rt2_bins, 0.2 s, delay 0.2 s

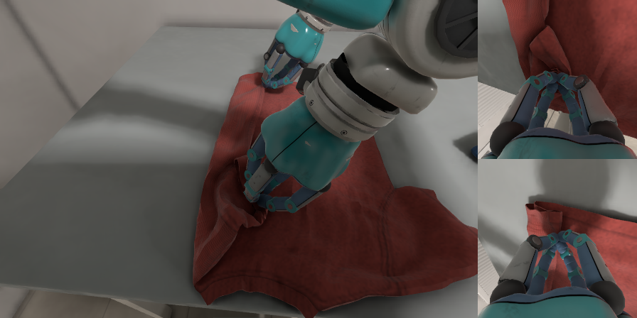R 575 -63 28, 11 45 -88, -76 -54 -37, 0, tips 0 -6 124, 9 0 124, 0 4 122, -5 0 124. L 301 -25 35, 5 40 -92, 62 -73 -28, 1, tips 0 8 124, 8 0 125, 0 -6 125, -9 0 124. Base. Head 0 48. Camera 156 0 254, 67 0 -74, 0 -100 0

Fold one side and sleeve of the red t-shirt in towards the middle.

0 128 126 129 128 128 128 255 128 106 143 153 128 150 128 154 150 102 128 153 128 124 130 128 128 128 255 128 150 142 155 128 152 128 101 152 102 128 150 128 128 128 128 128
